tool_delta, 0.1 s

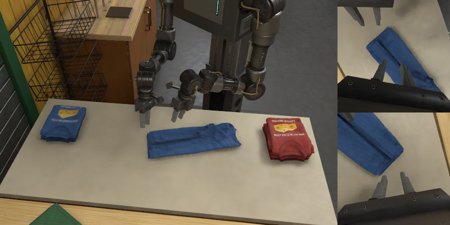R -113 1097 1075, -4 92 -39, -39 -37 -84, 36. L 34 1063 1079, -26 96 -7, 68 23 70, 36. Base. Camera 1205, 0 69 72, 100 0 0

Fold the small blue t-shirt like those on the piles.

R498500500503499507500 L490488501498498501500 B500500500
